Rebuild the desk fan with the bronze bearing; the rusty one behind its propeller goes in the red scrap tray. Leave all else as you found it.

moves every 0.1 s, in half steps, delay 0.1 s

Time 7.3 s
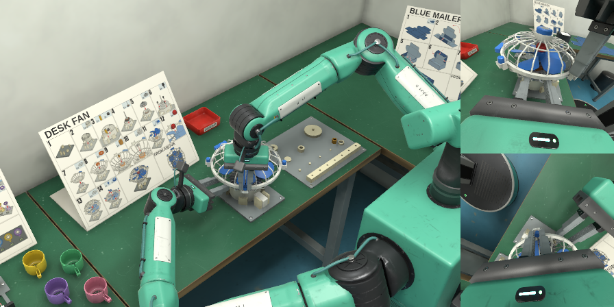C541 R513764518500600500400500505011e593685561 L499770530572525565567500426031e472758401

R502476501 L504498500
R503462499
R504452500e509480493
R514442508e520474499
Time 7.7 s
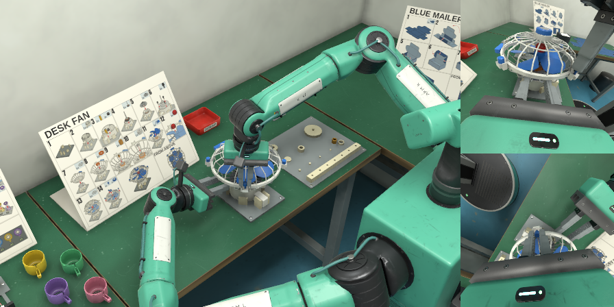C541 R513759518500600500400500505011e593684561 L499770530572524565567499425031e472758402

R529442520e532476513
R553454539e552478532
R573474553e569484547
R581490561e575492554
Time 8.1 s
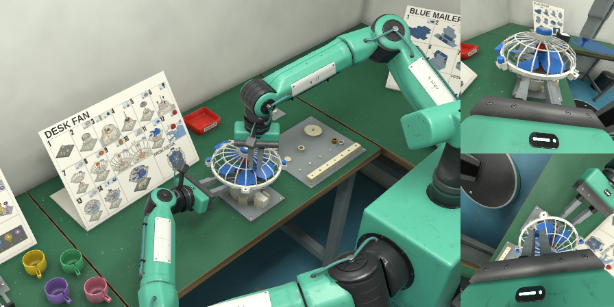C541 R522748524499600500400499505011e602677564 L499770530572524565567500425031e472758401

R584500564e578500553
R584510564e580506552
R583520562e579512549
R579532560e576518548
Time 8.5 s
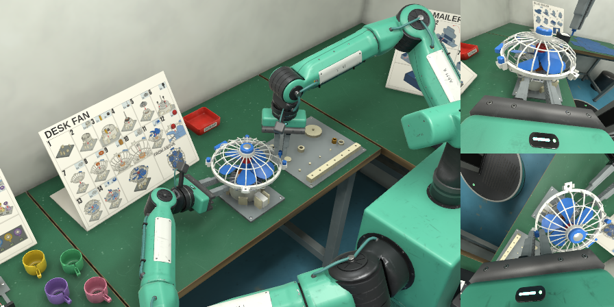C541 R539749538499600500400499505011e620676576 L499770530572524565567500425031e472758401

R574542556e569524543
R570558552e560530539
R564570545e552536536
R557574540500502500500e545538533
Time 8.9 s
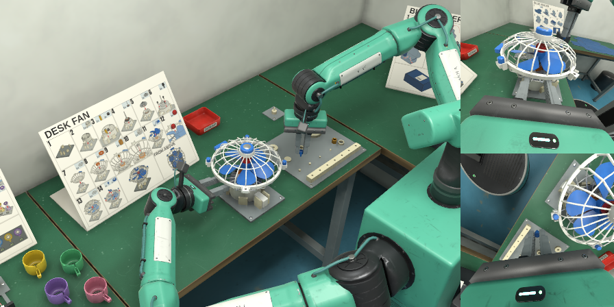C541 R555760550499600500400499505011e636681586 L499770530572524565567500425031e472758401

R553576539e540540529
R544572531500500500500e529538525
R531564524e516534519
R517546511e504522512
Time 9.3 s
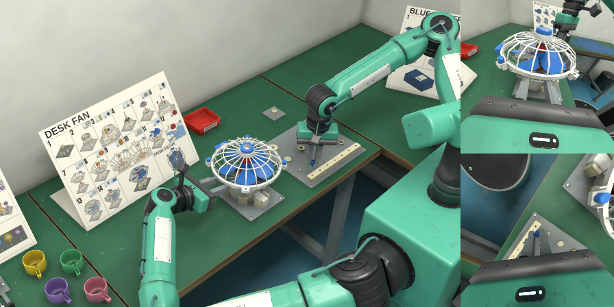C541 R565777558500600499400500505011e645689592 L500770530572524565567500425031e472758401

R507528503
R503512499
hold
hold
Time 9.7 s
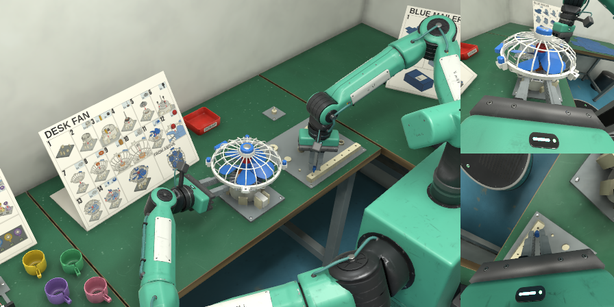C541 R567783559500600500400500505011e646693594 L499770530572524565567500425031e472758401

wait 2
R500500500
R498504499
R498506499
R501506498
R503508499
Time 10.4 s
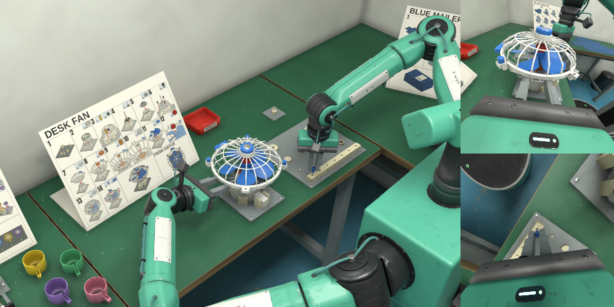C541 R566784559500600500400500505011e645693594 L499770530572524565567500425031e472758401

R503508499
R502508501
R502508501
R503508499
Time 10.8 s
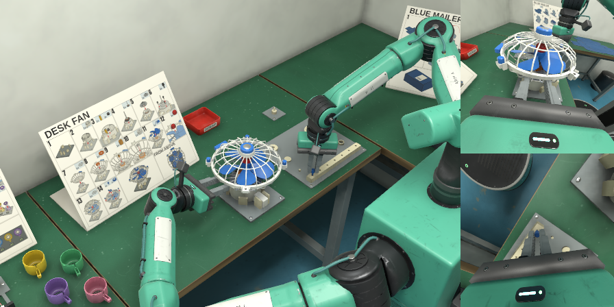C541 R566786559500600500400500505011e644694594 L500770530572524565567500425031e472758401

R503508499
R503508499
R503508499
R503506499
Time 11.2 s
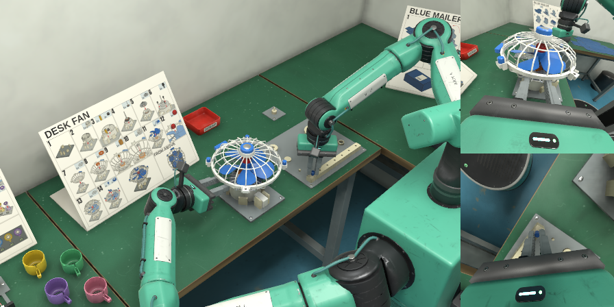C541 R566788559500600500400500505011e644695594 L500770530572524565567500425031e472758401

hold
hold
hold
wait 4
R501500498500500500512
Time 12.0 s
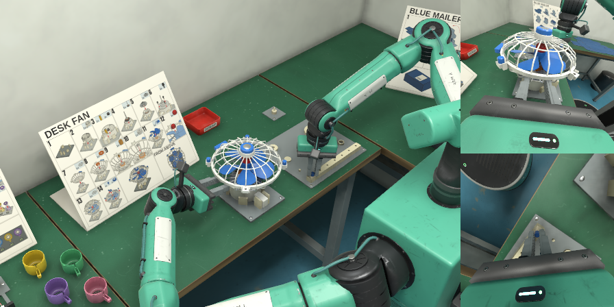C541 R566789559500600500400500505011e643696594 L500770530572524565567500425031e472758401

hold
R503498499
hold
R502488501
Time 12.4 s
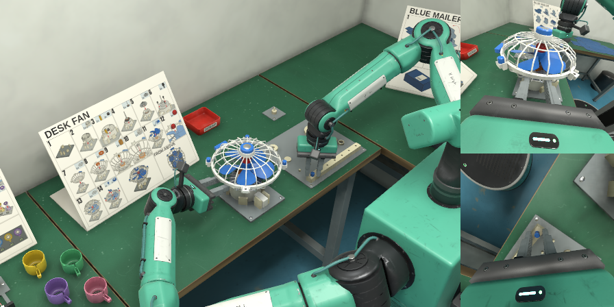C541 R566789559500600500400500505023e643696594 L500770530572524565567500425031e472758401

R500472500
R488448497500508500500e496472488
R468424494500520500500
R452412491500528500500
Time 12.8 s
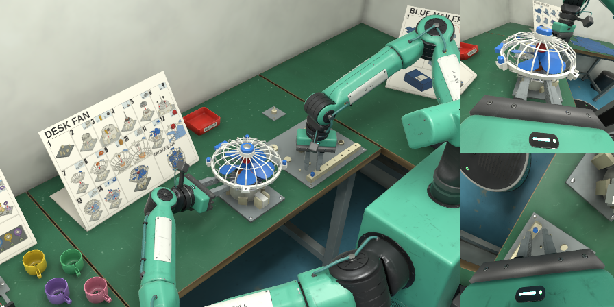C541 R564780558500600500401500510023e644692593 L500770530572525565567500425031e472758401

R444412490500534500500
R437414490500538500500e456458465
R435420489500538500500e451458461
R432432487502540501500
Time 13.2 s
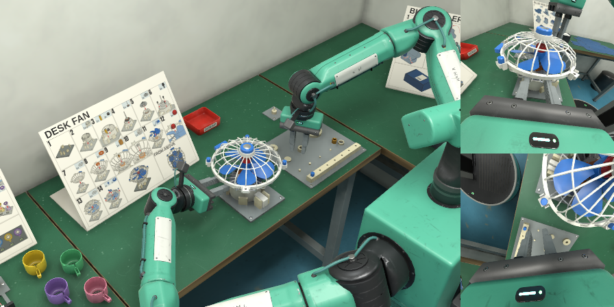C541 R550761556500600500407500536023e637683587 L500770530572524565567500425031e472758401

R424448486500546500500
R414458484500552500500
R409462485500554500500
R407468484501554503500
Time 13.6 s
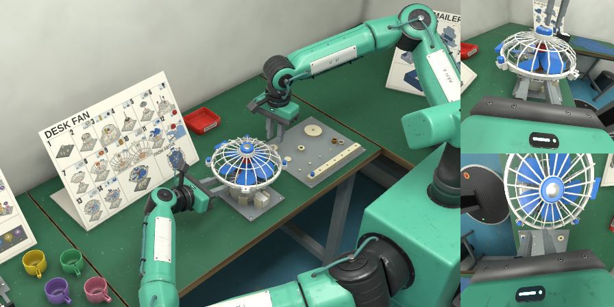C541 R532750553500600500426500567023e623677578 L500770530572524565567500425031e472758401

R407478484501556503500e416498442
R409490485500554500500e414506439
R409500485500554500500
R408514487501556503500
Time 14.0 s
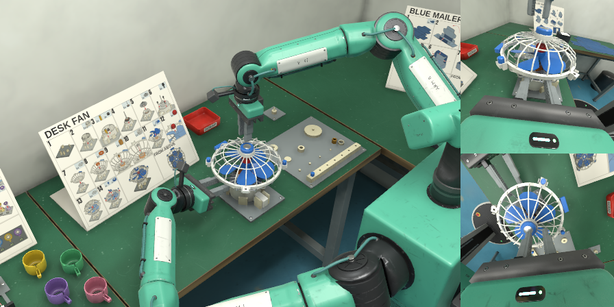C541 R511746549501600500460501592023e604676565 L500770530572524565567500425031e472758401

R409530485501554503500
R421540487502548501500
R439546490502538501500
R464544494501524503500e458554485
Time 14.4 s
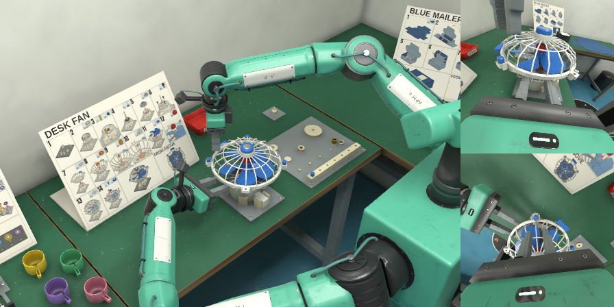C541 R492753546500600500498500600023e586685553 L499770530572524565567500425031e472758401

R486538498e479544504
R499526502
R504510502
hold
